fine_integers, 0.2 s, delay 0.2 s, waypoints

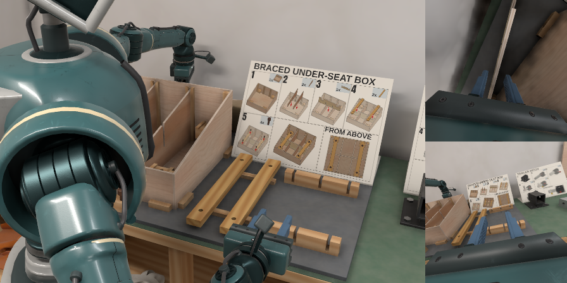R 384 -29 182, 58 82 0, 82 -58 0, 40. L 332 769 130, 2 6 -100, -32 -94 -6, 36. Base. Camera 114 -761 723, 18 88 -44, 98 -20 1
38446,-2859,18151,-16522,-8497,-16408,3963,33227,76862,12980,-30366,5057,-105,3563,0,0,0

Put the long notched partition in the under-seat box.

38404,-2890,18120,-16453,-8568,-16462,3963,33288,76989,10881,-30355,5067,-97,3563,2,17,-4
